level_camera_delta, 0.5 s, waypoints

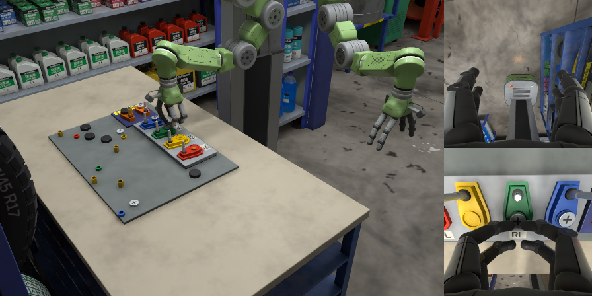R -187 771 1319, 0 100 0, -63 0 77, 7, tips 19 -12 131, 18 11 131, -18 12 131, -18 -11 131. L 533 750 1176, 0 100 0, -86 0 -51, 126, tips 18 74 147, 18 -74 147, -18 -74 147, -18 74 147. Base. Camera 826, -1 55 83, 100 1 0

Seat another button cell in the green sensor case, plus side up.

R500511500500500500497t500502500i500499500m500499500r500501500 L500500500500500500500 B500500500
